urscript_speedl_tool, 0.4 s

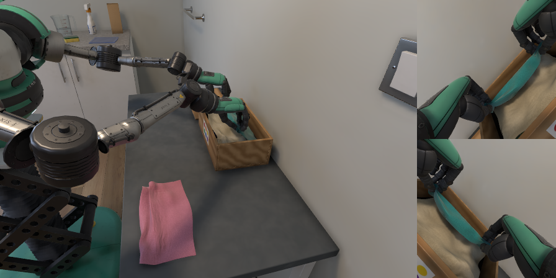R 102 409 678, 39 92 8, 82 -38 43, 0, tips 15 38 123, 19 53 126, 4 53 127, -12 47 122, -28 49 109. L 65 407 856, 39 92 9, -92 39 6, 0, tips 13 -37 124, 18 -51 126, 3 -49 126, -13 -47 122, -28 -49 109. Base. Camera 1312, 1 56 83, 100 -2 0

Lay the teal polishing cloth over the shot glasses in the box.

speedl(in_tool([0.014, -0.049, -0.001, 0.10, 0.04, 0.01]), a=5) # right
rq_move(255) # right
set_thumb([0.000, 0.000, 0.000]) # right
set_index([0.000, 0.000, 0.000]) # right
set_middle([0.000, 0.000, 0.000]) # right
set_ring([0.000, 0.000, 0.000]) # right
set_little([0.000, 0.000, 0.000]) # right
speedl(in_tool([0.013, 0.050, -0.002, -0.10, 0.02, 0.00]), a=5) # left
rq_move(255) # left
set_thumb([0.000, 0.000, 0.000]) # left
set_index([0.000, 0.000, 0.000]) # left
set_middle([0.000, 0.000, 0.000]) # left
set_ring([0.000, 0.000, 0.000]) # left
set_little([0.000, 0.000, 0.000]) # left
set_base([0.000, 0.000, 0.000])
